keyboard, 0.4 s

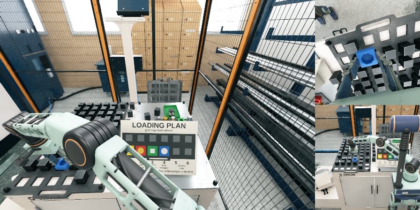R -466 569 372, 1 99 14, -100 2 -2, 54. Base. Camera 708, 0 54 84, 100 0 0

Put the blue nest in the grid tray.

> a14 f76 s17 x10
